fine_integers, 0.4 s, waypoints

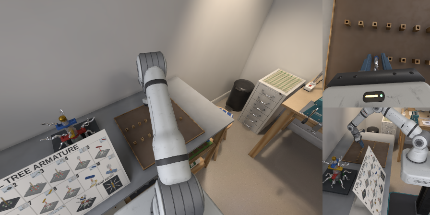R 553 -253 43, -45 -6 -89, -15 99 1, 28. Base. Camera -10 104 781, 57 -39 -72, -57 -82 0
55286,-25267,4288,2060,-26596,294,2840,0,0,0

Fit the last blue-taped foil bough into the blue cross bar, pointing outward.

55311,-25274,4259,2059,-26602,295,1240,12,0,0
